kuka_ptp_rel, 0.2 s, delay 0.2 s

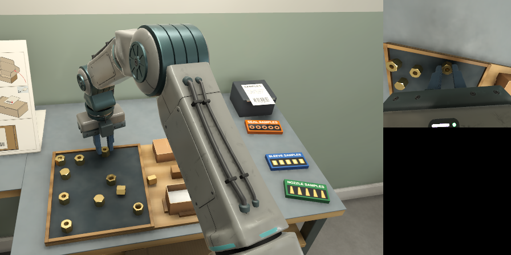R joints -11 57 9 74 -10 50 7, 666 173 839, 0 0 -100, 27 -96 0, 21. Torso joints 534. Base. Camera -36 171 1509, 72 -25 -65, -25 -96 9

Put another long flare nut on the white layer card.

PTP_REL {A1 1.31, A2 -3.73, A3 -0.12, A4 5.58, A5 0.28, A6 -1.84, A7 0.01}
GRIP(13.4)
